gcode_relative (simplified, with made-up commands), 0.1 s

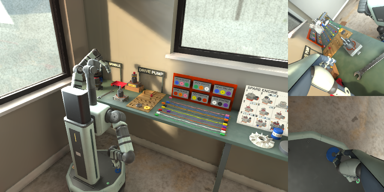R 59 -144 307, 1 58 -81, -3 -81 -58, 0, tips 27 66 79, 24 93 102, 5 34 53, -8 32 50. L 478 206 987, 0 0 -100, -7 100 0, 81, tips 13 10 103, 18 -89 104, 3 -89 105, -11 -90 102. Base. Camera -927 -934 1638, 79 40 -46, 46 -89 2

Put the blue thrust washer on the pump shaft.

T1 G91 G1 X0.3 Y-0.2 Z-4.9
